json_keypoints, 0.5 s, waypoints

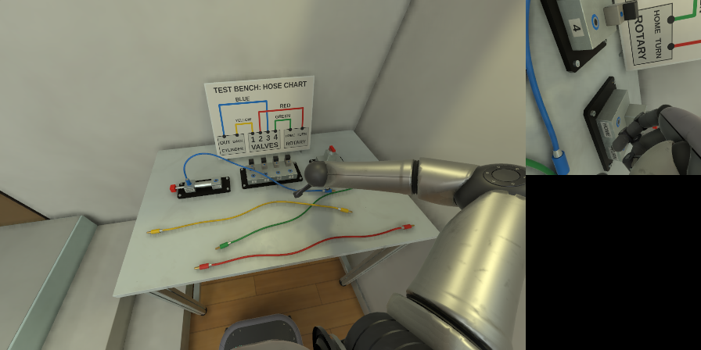R 513 -303 69, -7 -55 -84, 99 -12 0, 15, tips 14 20 90, 14 58 91, 6 37 62, -9 34 55. Base. Camera 129 -15 581, 66 -10 -74, -15 -99 0
{"arm": {"points": [520.6, -237.6, 169.5, 495.6, -301.0, 69.3, 529.9, -305.2, 69.3], "thumb": [13.5, 20.4, 90.3], "index": [14.2, 58.2, 91.5], "middle": [5.6, 36.8, 62.0], "ring": [-8.7, 34.0, 55.0]}, "base": [0.0, 0.0, 0.000]}

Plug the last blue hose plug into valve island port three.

{"arm": {"points": [522.8, -257.1, 145.8, 496.8, -319.9, 45.4, 531.0, -324.6, 45.5], "thumb": [13.6, 19.9, 89.8], "index": [14.2, 58.3, 91.5], "middle": [5.6, 36.8, 62.1], "ring": [-8.7, 34.3, 54.8]}, "base": [-0.2, 0.2, 0.000]}
